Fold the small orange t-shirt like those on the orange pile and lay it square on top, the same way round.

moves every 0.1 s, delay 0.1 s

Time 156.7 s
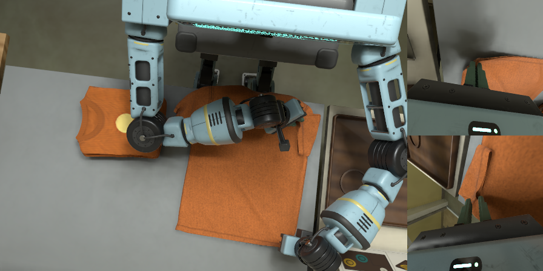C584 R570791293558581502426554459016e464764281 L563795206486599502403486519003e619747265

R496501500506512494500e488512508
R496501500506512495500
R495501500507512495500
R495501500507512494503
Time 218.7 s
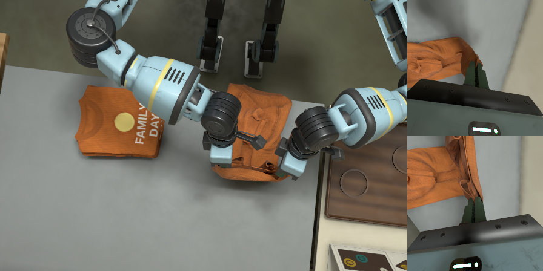C584 R514753259508590457491458410004e442701321 L550754254483590460464456418004e628723305

R498500483 L498499483 B482500500
R498500484 L498499483 B483500500
R498500483 L498499483 B483500500
R498500483 L498500483 B483500500
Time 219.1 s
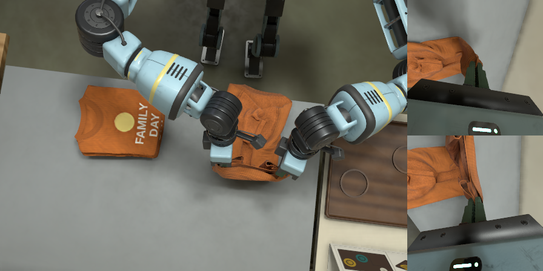C584 R514753260508590457491458410004e446703327 L550754254483590460464456418004e625723311

R498500484 L498500484 B484500500
R498500484 L499500484 B484500500
R498500484 L498500484 B484500501
R499500484 L498500484 B484500501
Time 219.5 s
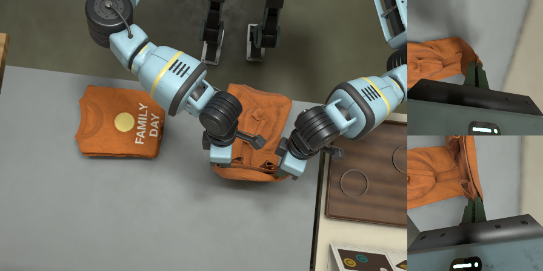C584 R514753260508590457491458410004e450705333 L551754254483590460464457417004e622723317

R499499485 L498499485 B485500500
R499500485 L498499486 B485500499
R498500485 L498500485499500500500 B485500500
R498500486 L498500486 B486500500
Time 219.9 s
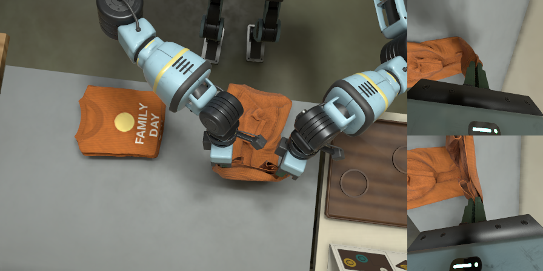C584 R515753260508590457491458410004e455706338 L550754254483590460464457418004e618723323

R498500487 L499499486 B486500500
R498500487 L499499487 B487500500
R499500487 L499500488 B488500500
R499500488 L498500488 B488500500
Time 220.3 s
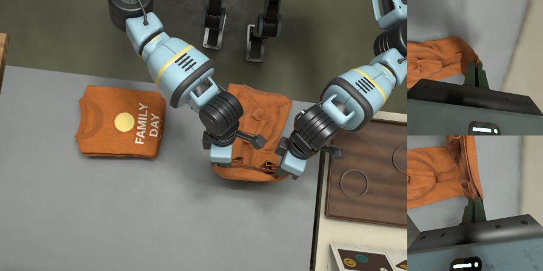C584 R515753260508590457491458410004e460708343 L551754254483590459464456418004e614722328

R499501489 L498500488 B488500500
R498500489 L499499489 B489500500
R499499490 L499500490 B490500500
R499500490 L499501490 B490500500
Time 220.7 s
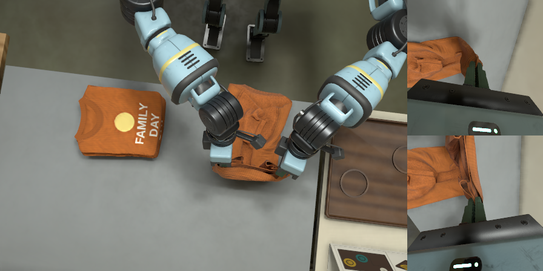C584 R514753260508590457491458410004e466709347 L551754254483590459464456418004e609721332

R499500491 L499500491 B491500500
R499500492 L499499492 B492500500
R499500492 L499500493 B492500500
R499501493 L499500493 B493500500
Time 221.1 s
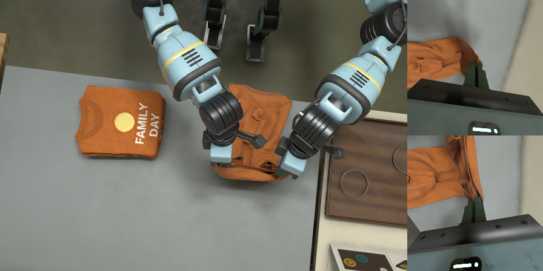C584 R515753260508590457491458410004e471710350 L551754254483590459464456418004e605720336

R499500494 L499499494 B494500500
R500500495 L499500495 B495500500
R500500495 L500501495 B495500500
R500500496 L500500496 B496500500
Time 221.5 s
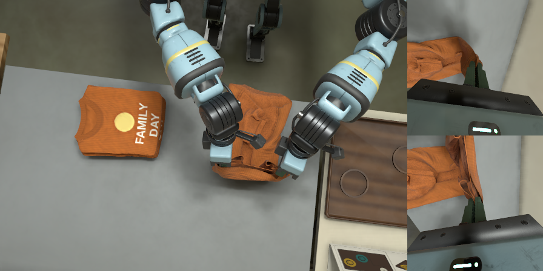C584 R514753260508590457491458410004e475711352 L551754254483590459464456418004e602720339

R500500497 L499499497 B497500500
B498500500
R500500498 L500500498
hold
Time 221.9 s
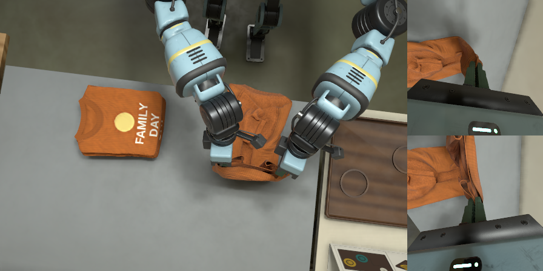C584 R515753260508590457491458410004e478712354 L550754254483590459464456418004e600719340

hold
hold
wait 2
R501500503 L501501503
R501501507499500500500 L502501508499499500500
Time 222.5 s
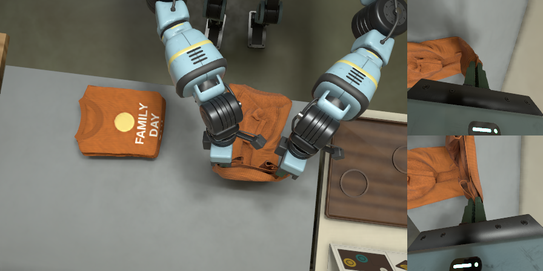C584 R515753260508590457491458410004e479712354 L551754254483590459464456418004e600719340

R502502512498500500500 L503502513498498501500
R502503516498500500500 L502503517
R503505519497500500500 L503505520498499501500
R504506521497500500500 L504507522498498502500
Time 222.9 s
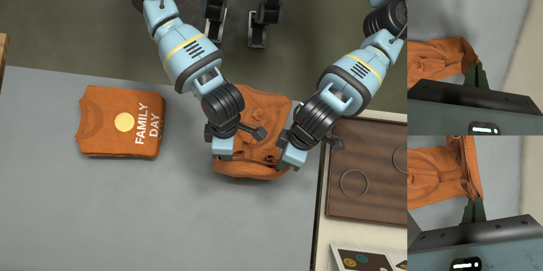C584 R515754265508589455491456411004e469711354 L551755259483589457466454418004e609722340

R504507522497500501500 L505508522498497502500
R504507522497500501500 L504508522498498502500
R503508521497500500500 L504508522498498501500
R503509521498500500500 L504509522498498501500
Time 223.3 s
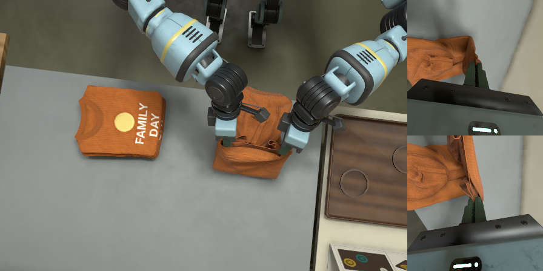C584 R517757274507587450491451413004e458709356 L553758269483587453470450419004e621726342

R504510521498500500500 L503511521498498501500
R504511520497500500500 L504511520498498502500
R503512519497500500500 L504512520498498502500
R503513519498500500500 L503513520498498502500
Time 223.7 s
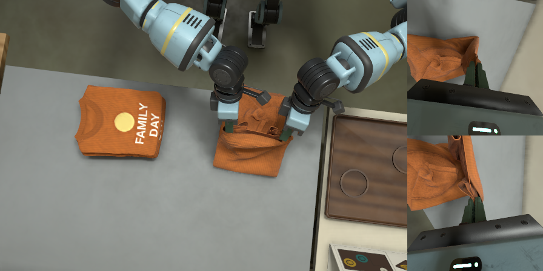C584 R518761283507584446491447416004e452709358 L555762278483584449473446420004e629730345

R503513519498500501500 L503514520498498501500
R503514519498500501500 L503514519498498501500
R503515518498500500500e495500502 L503515519498499501500
R503515518498500500500e497501501 L503515518498499502500
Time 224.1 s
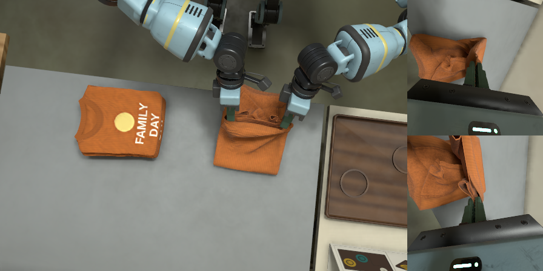C584 R520767291506582443492444418004e449710359 L556768287482582446477443421004e635734348

R503515517497500500500 L503515518498498502500e511507506
R503516517497500501500 L504516518498498501500
R503515517 L503515517498499501500
R503518517498500500500 L503518517498499501500
